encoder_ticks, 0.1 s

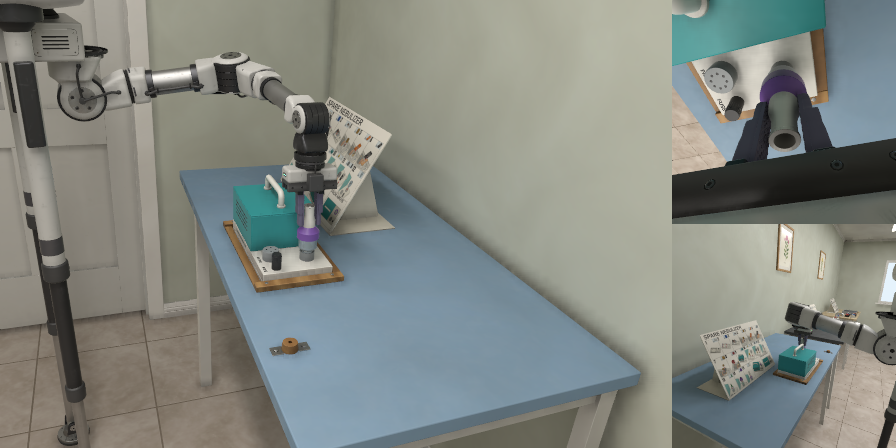R joints 9 100 97 84 79 79 9, 608 -468 964, -1 -9 -100, 99 -17 0, 28. Torso joints 676. Base. Camera 12 -1497 1490, 50 77 -41, 85 -52 7
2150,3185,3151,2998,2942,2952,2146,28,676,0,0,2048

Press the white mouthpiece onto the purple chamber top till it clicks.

2152,3182,3154,2995,2942,2952,2148,0,676,0,0,2048
